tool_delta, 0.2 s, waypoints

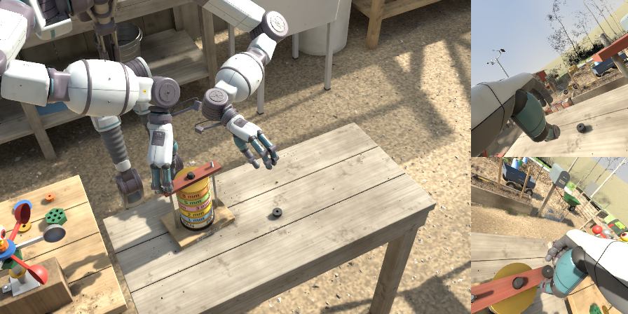R -245 1058 975, -1 100 1, -17 0 -98, 46, tips 22 26 153, 34 91 155, 9 92 155. L 29 1155 1119, 45 79 -43, -56 62 55, 59, tips 22 -18 154, 33 -97 155, 9 -98 154. Base. Camera 2088, -4 71 70, 100 5 0

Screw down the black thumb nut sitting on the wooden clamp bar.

R498499499500502447501t500499500i500500500m500500500 L500500500500500500499t500501500i500500500 B500500500
